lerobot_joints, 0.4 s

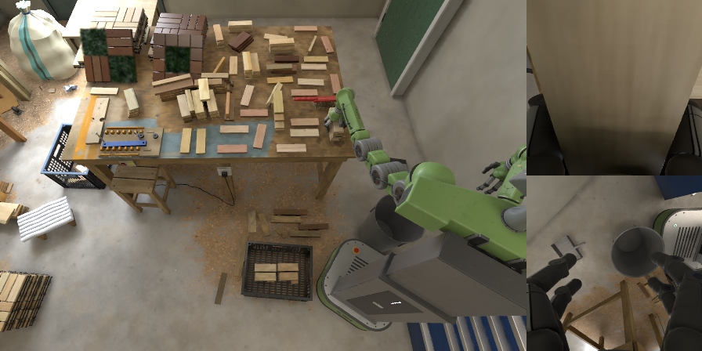R joints -6 6 69 41 111 158 -63, 559 -148 885, 0 0 -100, -100 0 0, 90, tips 18 -53 147, 18 53 147, -18 53 147, -18 -53 147. L joints 45 50 8 40 139 120 39, 505 621 791, 0 0 -100, -58 81 0, 44, tips 19 30 146, 18 -30 146, -18 -31 146, -18 29 146. Torso joints 623. Base. Camera -530 438 2091, 38 24 -89, 55 -83 2
{"right_j1.pos": -5.7, "right_j2.pos": 6.2, "right_j3.pos": 69.2, "right_j4.pos": 41.0, "right_j5.pos": 111.3, "right_j6.pos": 158.1, "right_j7.pos": -63.1, "right_grip.pos": 71, "right_thumb_x.pos": 18.4, "right_thumb_y.pos": -53.1, "right_thumb_z.pos": 146.9, "right_index_x.pos": 18.4, "right_index_y.pos": 52.7, "right_index_z.pos": 146.8, "right_middle_x.pos": -18.4, "right_middle_y.pos": 52.7, "right_middle_z.pos": 146.8, "right_ring_x.pos": -18.4, "right_ring_y.pos": -52.7, "right_ring_z.pos": 146.8, "left_j1.pos": 45.0, "left_j2.pos": 49.7, "left_j3.pos": 8.1, "left_j4.pos": 39.8, "left_j5.pos": 139.0, "left_j6.pos": 120.4, "left_j7.pos": 39.4, "left_grip.pos": 35, "left_thumb_x.pos": 18.5, "left_thumb_y.pos": 29.7, "left_thumb_z.pos": 145.9, "left_index_x.pos": 18.4, "left_index_y.pos": -30.3, "left_index_z.pos": 146.0, "left_middle_x.pos": -18.4, "left_middle_y.pos": -30.7, "left_middle_z.pos": 146.2, "left_ring_x.pos": -18.4, "left_ring_y.pos": 29.4, "left_ring_z.pos": 146.0, "t1.pos": 622.9, "forward.pos": 0.0, "left.pos": 0.0, "turn_left.pos": 0.0}

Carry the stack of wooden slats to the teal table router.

{"right_j1.pos": -5.6, "right_j2.pos": 6.2, "right_j3.pos": 69.1, "right_j4.pos": 41.1, "right_j5.pos": 111.4, "right_j6.pos": 158.1, "right_j7.pos": -63.1, "right_grip.pos": 71, "right_thumb_x.pos": 18.4, "right_thumb_y.pos": -53.5, "right_thumb_z.pos": 146.9, "right_index_x.pos": 18.4, "right_index_y.pos": 53.5, "right_index_z.pos": 146.8, "right_middle_x.pos": -18.4, "right_middle_y.pos": 53.5, "right_middle_z.pos": 146.8, "right_ring_x.pos": -18.4, "right_ring_y.pos": -53.5, "right_ring_z.pos": 146.8, "left_j1.pos": 42.2, "left_j2.pos": 44.7, "left_j3.pos": 15.9, "left_j4.pos": 44.0, "left_j5.pos": 131.8, "left_j6.pos": 131.9, "left_j7.pos": 35.1, "left_grip.pos": 23, "left_thumb_x.pos": 18.6, "left_thumb_y.pos": 6.2, "left_thumb_z.pos": 137.9, "left_index_x.pos": 18.4, "left_index_y.pos": 1.3, "left_index_z.pos": 134.5, "left_middle_x.pos": -18.4, "left_middle_y.pos": 1.8, "left_middle_z.pos": 134.6, "left_ring_x.pos": -18.4, "left_ring_y.pos": -1.2, "left_ring_z.pos": 134.5, "t1.pos": 623.0, "forward.pos": -0.2, "left.pos": 0.0, "turn_left.pos": 0.0}
